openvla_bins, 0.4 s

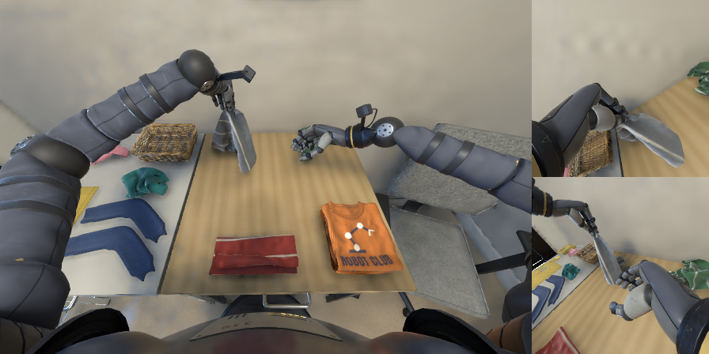R 102 -78 557, -75 58 31, -33 -74 58, 36, tips 15 21 124, 21 73 125, 4 72 125, -13 73 122, -27 75 109. L -114 -227 596, 6 43 90, 0 90 -43, 0, tips 14 -43 125, 22 -51 126, 4 -50 125, -13 -47 122, -28 -49 110. Base. Head 0 52. Camera 1406, 0 -61 -79

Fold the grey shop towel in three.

124 126 124 123 116 136 96 128 128 128 128 128 128 128 128 128 128 128 128 128 128 128 125 113 89 132 147 143 0 128 128 128 128 128 128 128 128 128 128 128 128 128 128 128 128 128 128 128 128
